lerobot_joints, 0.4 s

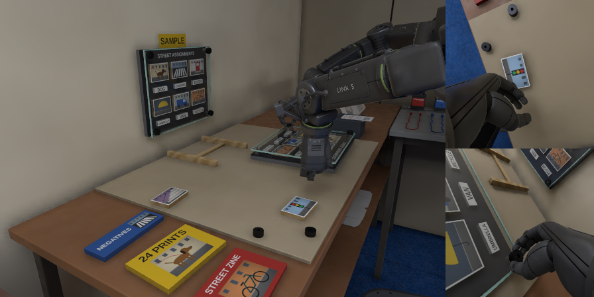R joints 94 68 -123 98 68 -27 30, 534 -347 58, -2 0 -100, 97 26 -2, 14, tips 11 28 104, 21 54 105, 6 54 105, -8 34 49, -18 33 45. L joints 90 68 -110 118 91 -60 149, 430 206 100, 13 -78 -61, 15 -59 79, 14, tips 13 -26 104, 20 -52 105, 6 -53 106, -8 -34 55, -18 -33 50. Torso joints 724. Base. Camera 391 951 394, 30 -90 -32, -95 -31 -2
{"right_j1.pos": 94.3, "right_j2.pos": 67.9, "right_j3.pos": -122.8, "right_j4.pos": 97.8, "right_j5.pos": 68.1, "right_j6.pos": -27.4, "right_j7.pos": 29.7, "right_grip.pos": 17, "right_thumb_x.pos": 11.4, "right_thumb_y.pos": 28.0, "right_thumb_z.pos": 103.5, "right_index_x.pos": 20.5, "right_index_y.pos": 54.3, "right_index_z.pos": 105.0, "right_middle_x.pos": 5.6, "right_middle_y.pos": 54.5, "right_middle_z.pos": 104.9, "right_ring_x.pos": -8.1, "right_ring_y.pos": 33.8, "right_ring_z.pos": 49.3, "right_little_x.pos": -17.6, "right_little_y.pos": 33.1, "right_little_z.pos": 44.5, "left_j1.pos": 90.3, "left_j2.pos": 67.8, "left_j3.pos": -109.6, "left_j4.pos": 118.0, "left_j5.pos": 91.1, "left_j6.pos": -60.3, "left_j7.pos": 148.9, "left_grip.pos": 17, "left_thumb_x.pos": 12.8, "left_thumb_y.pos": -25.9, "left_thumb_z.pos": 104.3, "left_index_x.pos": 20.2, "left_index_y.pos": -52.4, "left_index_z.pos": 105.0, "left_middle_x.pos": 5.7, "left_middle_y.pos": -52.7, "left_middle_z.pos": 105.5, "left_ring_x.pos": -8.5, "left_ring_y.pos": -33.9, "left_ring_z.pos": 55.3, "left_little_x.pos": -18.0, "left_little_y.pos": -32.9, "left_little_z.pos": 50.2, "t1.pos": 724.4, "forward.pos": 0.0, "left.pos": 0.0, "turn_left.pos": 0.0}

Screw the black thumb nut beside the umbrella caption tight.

{"right_j1.pos": 86.0, "right_j2.pos": 61.0, "right_j3.pos": -112.2, "right_j4.pos": 104.0, "right_j5.pos": 40.6, "right_j6.pos": -65.3, "right_j7.pos": 98.8, "right_grip.pos": 0, "right_thumb_x.pos": 16.5, "right_thumb_y.pos": 41.3, "right_thumb_z.pos": 99.5, "right_index_x.pos": 19.0, "right_index_y.pos": 46.6, "right_index_z.pos": 102.9, "right_middle_x.pos": 4.6, "right_middle_y.pos": 44.6, "right_middle_z.pos": 100.9, "right_ring_x.pos": -8.2, "right_ring_y.pos": 34.6, "right_ring_z.pos": 48.1, "right_little_x.pos": -17.8, "right_little_y.pos": 34.8, "right_little_z.pos": 42.4, "left_j1.pos": 90.3, "left_j2.pos": 67.8, "left_j3.pos": -109.6, "left_j4.pos": 118.0, "left_j5.pos": 91.1, "left_j6.pos": -60.3, "left_j7.pos": 148.8, "left_grip.pos": 17, "left_thumb_x.pos": 13.1, "left_thumb_y.pos": -25.6, "left_thumb_z.pos": 104.3, "left_index_x.pos": 20.2, "left_index_y.pos": -52.5, "left_index_z.pos": 105.1, "left_middle_x.pos": 5.5, "left_middle_y.pos": -53.2, "left_middle_z.pos": 105.5, "left_ring_x.pos": -8.5, "left_ring_y.pos": -34.1, "left_ring_z.pos": 54.9, "left_little_x.pos": -17.8, "left_little_y.pos": -33.0, "left_little_z.pos": 50.3, "t1.pos": 724.4, "forward.pos": -0.1, "left.pos": 0.0, "turn_left.pos": 0.0}
